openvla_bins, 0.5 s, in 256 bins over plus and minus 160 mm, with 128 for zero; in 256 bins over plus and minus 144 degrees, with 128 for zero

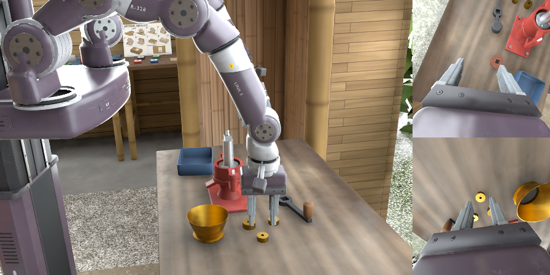R 126 181 920, 4 92 38, -100 3 3, 38. L 163 -51 1295, 23 95 -23, -95 16 -28, 76. Base. Camera 552, -5 -94 -35

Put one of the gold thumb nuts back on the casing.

128 135 130 127 123 126 102 128 128 128 128 128 128 207 128 128 128
